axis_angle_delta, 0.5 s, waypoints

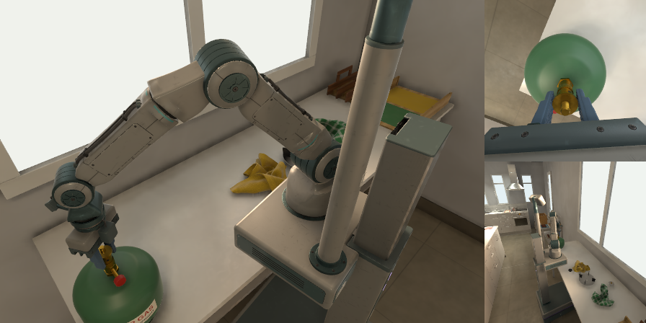R 315 500 1008, 1 0 -100, 44 -90 0, 35. Base. Camera -226 645 1650, 51 -60 -62, -77 -64 -1

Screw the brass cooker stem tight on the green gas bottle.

position: 0.1 0.0 0.0; rotation: 0.01 0.01 -1.00 59.2; gripper: 2.2
base: 0.0 0.0 0.0
